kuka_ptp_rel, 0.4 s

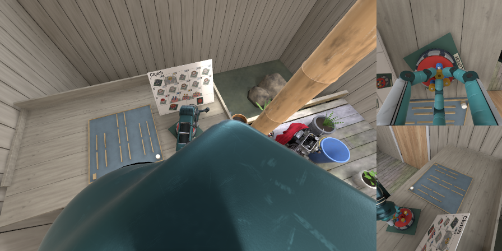R joints 58 13 90 -7 -64 -169, 303 -383 114, 0 0 -100, -37 93 0, 16, tips 0 -16 152, 14 8 151, -14 8 152. Torso joints 830. Base. Head -53 63. Camera 69 -50 885, 28 -36 -89, -79 -61 0

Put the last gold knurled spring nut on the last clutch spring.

PTP_REL {A1 0.02, A2 -0.05, A3 -1.16, A4 -0.07, A5 1.22, A6 0.15}
GRIP(0.9)
